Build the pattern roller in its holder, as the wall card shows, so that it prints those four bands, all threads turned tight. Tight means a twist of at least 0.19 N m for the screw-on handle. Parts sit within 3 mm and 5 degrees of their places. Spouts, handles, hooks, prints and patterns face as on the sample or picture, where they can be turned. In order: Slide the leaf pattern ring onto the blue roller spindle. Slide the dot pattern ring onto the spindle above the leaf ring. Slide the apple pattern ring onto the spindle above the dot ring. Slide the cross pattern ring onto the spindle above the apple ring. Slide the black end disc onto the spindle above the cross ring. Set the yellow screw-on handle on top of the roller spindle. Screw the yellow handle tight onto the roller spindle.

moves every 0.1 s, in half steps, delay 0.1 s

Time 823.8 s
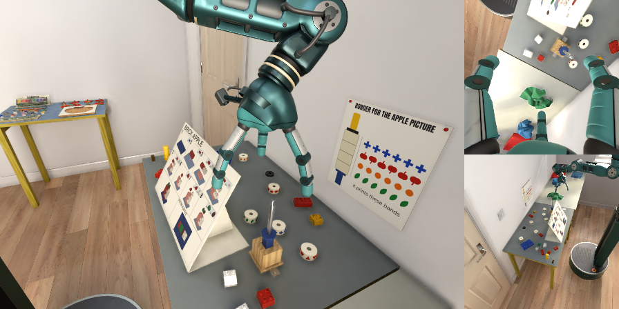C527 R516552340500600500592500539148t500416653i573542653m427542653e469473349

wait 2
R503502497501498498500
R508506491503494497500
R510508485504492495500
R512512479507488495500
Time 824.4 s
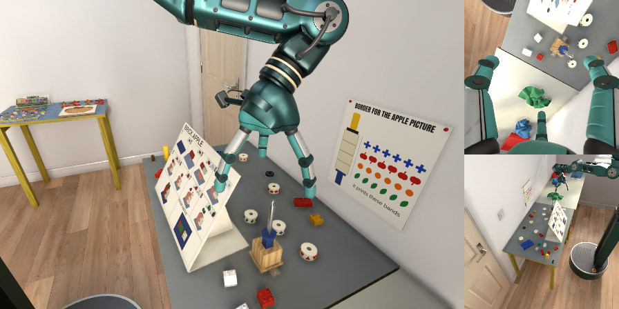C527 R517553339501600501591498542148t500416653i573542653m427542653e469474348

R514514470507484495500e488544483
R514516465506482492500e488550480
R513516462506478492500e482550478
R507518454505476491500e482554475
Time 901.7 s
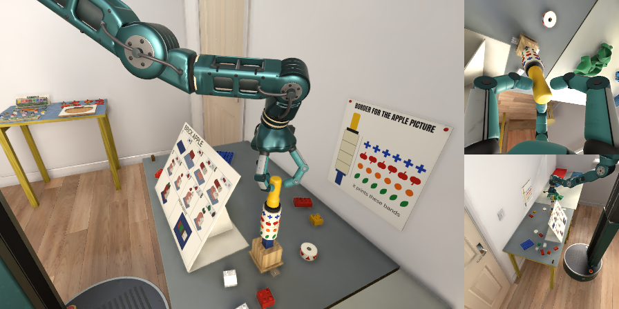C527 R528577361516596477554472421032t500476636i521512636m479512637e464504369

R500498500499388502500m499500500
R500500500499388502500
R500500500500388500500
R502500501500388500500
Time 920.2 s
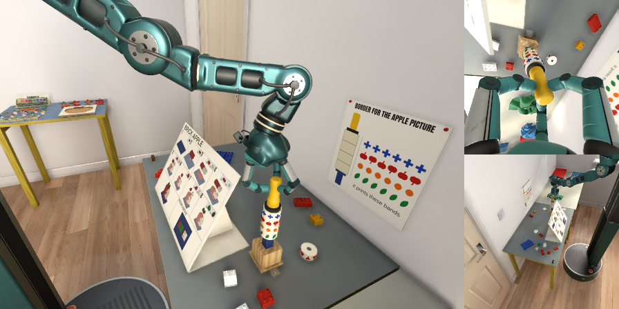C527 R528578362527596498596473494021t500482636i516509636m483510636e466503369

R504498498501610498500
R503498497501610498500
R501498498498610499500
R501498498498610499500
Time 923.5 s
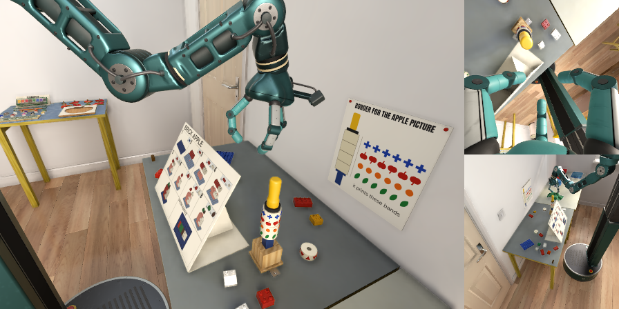C527 R514549363480596482427473438060t500462644i533519644m467519645e454517370

hold
hold
hold
hold
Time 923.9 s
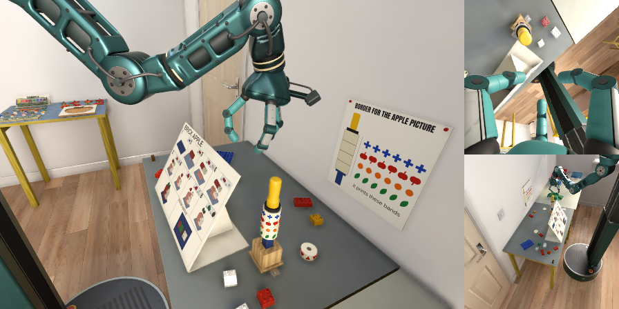C527 R513549363479596482427472438060t500462644i533519644m467519645e453517370

hold
hold
hold
hold
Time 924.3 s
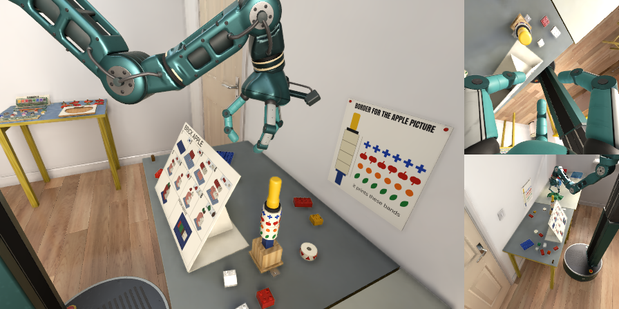C527 R513549363479596482427472438060t500462644i533519644m467519645e453517370

hold
hold
hold
hold
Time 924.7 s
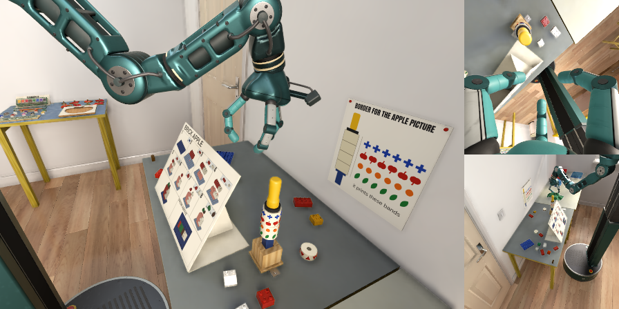C527 R513549363479596482427472438060t500462644i533519644m467519645e453517370

hold
hold
hold
hold
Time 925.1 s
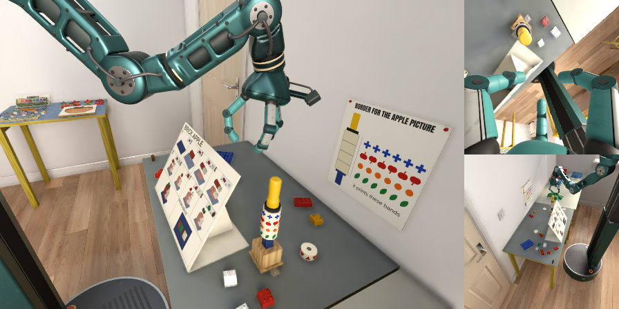C527 R513549363479596482427472438060t500462644i533519644m467519645e453517370

done
